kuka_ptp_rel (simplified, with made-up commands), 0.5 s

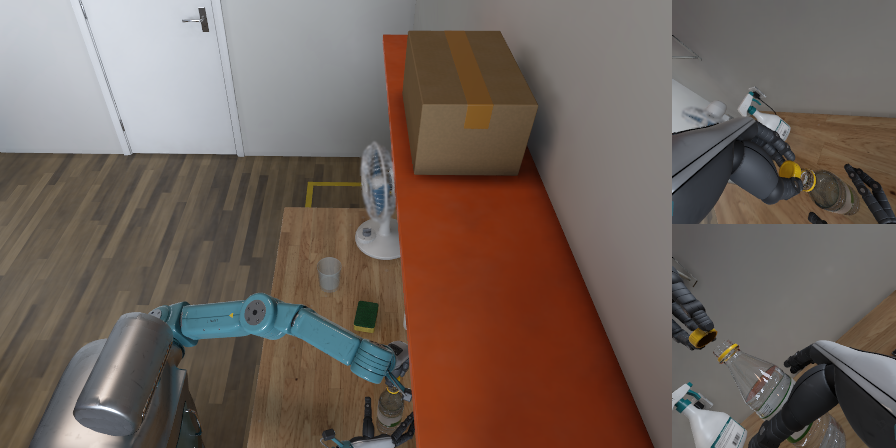R joints 92 10 -111 81 -29 -45 -147, 642 118 110, 34 94 0, 94 -34 0, 96, tips 15 -12 123, 21 106 124, 4 106 125. L joints 126 -4 -111 36 86 -102 90, 646 132 246, 0 0 -100, -50 -86 0, 23, tips 15 -25 124, 24 -62 125, 6 -66 125. Torso joints 266. Camera 532 -504 1324, -3 73 -68, 100 3 -1

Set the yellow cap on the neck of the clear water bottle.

R: PTP_REL {A1 -0.94, A2 -5.91, A3 0.72, A4 -7.99, A5 0.77, A6 2.28, A7 0.37}
R: GRIP(74.3)
R: SET_thumb({thumb_x 0.2, thumb_y 15.1, thumb_z 0.8})
R: SET_index({index_x -0.1, index_y -16.6, index_z 1.0})
R: SET_middle({middle_x 0.1, middle_y -15.5, middle_z 0.0})
L: PTP_REL {A1 -1.82, A2 -1.13, A3 5.34, A4 -3.03, A5 -5.64, A6 -1.78, A7 -1.65}
L: GRIP(8.5)
L: SET_thumb({thumb_x -1.5, thumb_y 0.8, thumb_z 0.6})
